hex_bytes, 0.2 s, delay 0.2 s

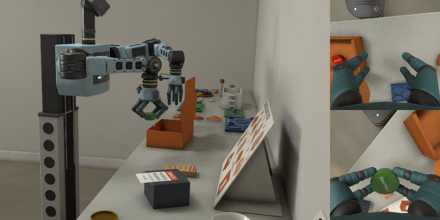R -53 351 1559, 0 100 -2, 82 1 57, 26, tips 19 -22 108, 19 21 108, -19 23 109, -19 -23 110. L 59 349 2022, 0 100 1, 26 -1 97, 72, tips 19 44 131, 19 -44 131, -19 -44 131, -19 44 131. Base. Camera 502, 0 19 98, 100 -2 0

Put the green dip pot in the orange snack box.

9669F57FF80180267DCC78008008008008008008008008008008087F48008008008008008005BC800800800800800800800800800800800800800800800
